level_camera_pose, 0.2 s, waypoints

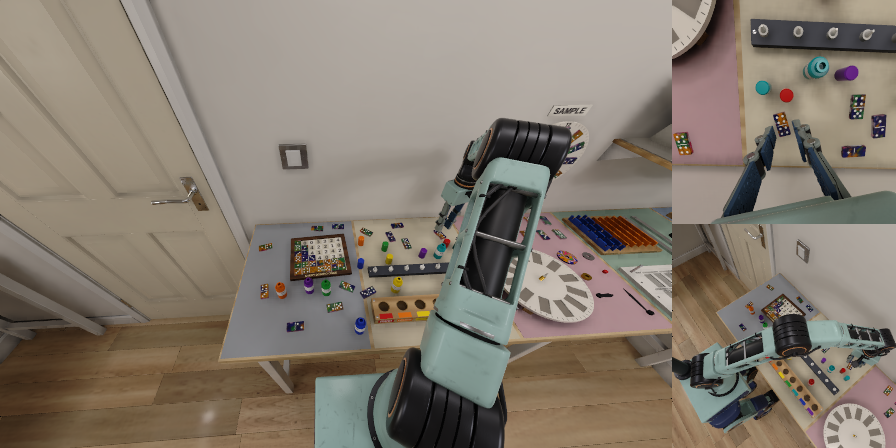R 402 589 586, -1 100 -1, -94 -2 -35, 32. Base. Head -3 45. Camera 1500, 0 71 71, 100 0 0
R600647397499600499406498465032 B500500500 E500500

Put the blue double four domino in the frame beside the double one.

R601650397499600500406499465032
